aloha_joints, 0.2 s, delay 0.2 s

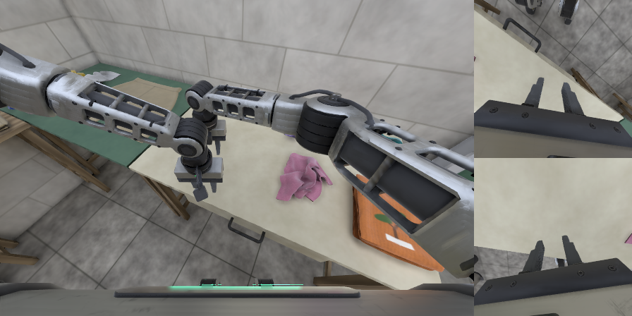R joints 76 -10 -90 52 78 -84 -118, 481 91 909, -1 0 -100, -1 -100 0, 36. L joints 99 28 -122 119 83 -63 90, 336 92 908, 0 1 -100, 1 100 1, 36. Torso joints 470. Base. Head 0 52. Camera 116 0 1336, 62 0 -79, 0 -100 0
[1.719, 0.481, -2.123, 2.075, 1.453, -1.092, 1.579, 0.33, 1.328, -0.167, -1.565, 0.907, 1.361, -1.460, -2.051, 0.33, 0.470, 0.000, 0.000, 0.000, 0.001, 0.907]

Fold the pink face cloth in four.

[1.720, 0.483, -2.123, 2.077, 1.450, -1.091, 1.580, 0.33, 1.329, -0.168, -1.566, 0.908, 1.360, -1.461, -2.050, 0.33, 0.470, 0.027, -0.003, -0.201, 0.001, 0.907]
